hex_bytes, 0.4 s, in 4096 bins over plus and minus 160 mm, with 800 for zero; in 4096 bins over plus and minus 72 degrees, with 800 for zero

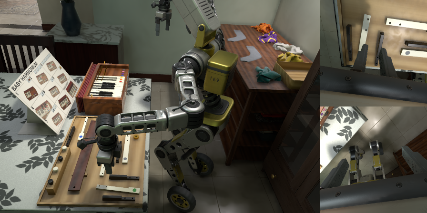R 43 490 1414, 0 100 0, 50 0 87, 110. L -145 714 555, 0 100 1, 9 -1 100, 24. Base. Camera 824, 3 60 80, 100 -6 0

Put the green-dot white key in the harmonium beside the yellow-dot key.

8008008008008008000007AF6BDAD47FD7FD814C79800800800
